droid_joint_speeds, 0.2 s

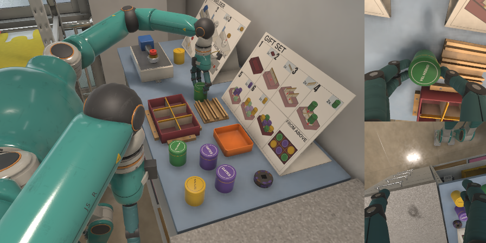R joints 119 108 -56 135 129 -104 -28, 292 -294 1071, 0 0 -100, 0 100 0, 126, tips 0 -75 146, 12 74 147, -12 74 147. L joints 99 78 -67 92 -84 92 -38, 542 326 919, 0 0 -100, 26 -97 0, 50, tips 0 34 145, 12 -33 147, -12 -34 147. Torso joints 405. Base. Camera 338 -568 1517, 11 75 -65, 99 -14 0

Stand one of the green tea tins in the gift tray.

[0.00, 0.00, 0.00, 0.00, 0.00, 0.00, 0.00, 0.00, 0.000, 0.000, 0.000, 0.000, 0.000, 0.000, 0.000, 0.000, 0.000, 0.00, 0.00, 0.00, 0.00, 0.00, 0.00, 0.00, 0.74, 0.000, -0.054, -0.018, 0.000, 0.044, -0.011, 0.000, 0.043, -0.010, 0.000, 0.000, 0.000, 0.00]
